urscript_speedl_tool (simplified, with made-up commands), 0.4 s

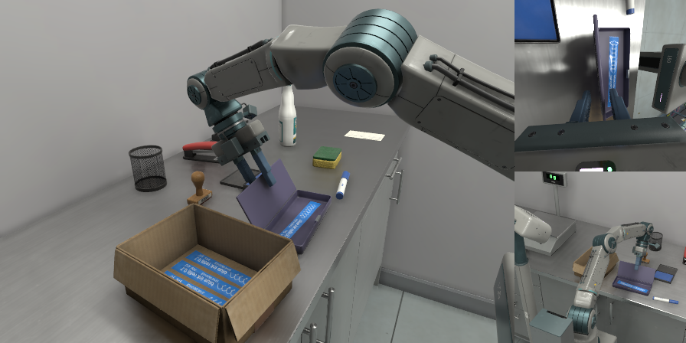R 4 315 655, 47 85 -23, 77 -52 -37, 30. Camera 392, -1 40 92, 100 3 0

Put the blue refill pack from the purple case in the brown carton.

speedl(in_tool([-0.006, 0.035, -0.090, 0.24, -0.02, 0.04]), a=5)
rq_move(184)
